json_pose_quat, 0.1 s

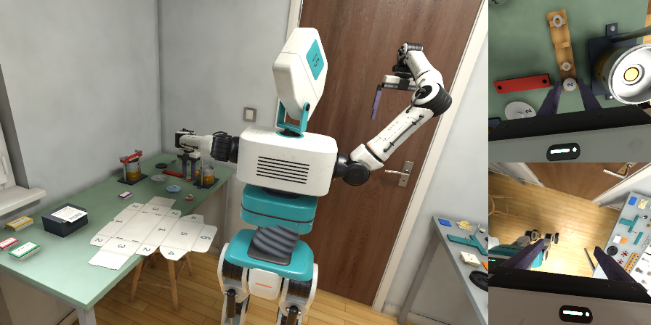R 330 -385 1358, 0 0 -100, 0 -100 0, 128. L 505 587 825, 0 0 -100, -11 -99 0, 44. Base. Camera -908 -50 1566, 91 19 -38, 24 -97 9
{"right": {"position": [0.330, -0.385, 1.358], "rotation": [0.000, -1.000, 0.001, 0.000], "gripper": 0.128}, "left": {"position": [0.505, 0.587, 0.825], "rotation": [0.000, 0.998, -0.056, 0.002], "gripper": 0.044}, "base": [0.000, 0.000, 0.000]}

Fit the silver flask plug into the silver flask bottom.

{"left": {"gripper": 0.029}}
